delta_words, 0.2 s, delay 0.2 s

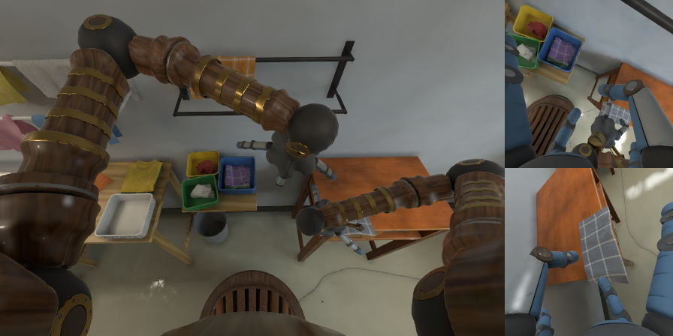R 338 767 302, 60 72 34, -67 69 -28, 60, tips 0 -40 179, 146 0 157, 0 40 179, -144 0 160. L 99 485 367, 0 90 44, 33 -41 85, 54, tips 0 37 179, 146 0 158, 0 -37 179, -146 0 158. Base. Head 0 54. Camera 860, 0 82 58, 100 0 0

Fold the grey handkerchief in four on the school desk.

R left 33 down 28 away 5 tipaway 3 cw 8 tipright 3 open 1t500500500i500500500m500500500r496500497 L left 22 up 33 away 18 tipaway 1 open 1t500500500i500500500m500501500r500500500 B500500500
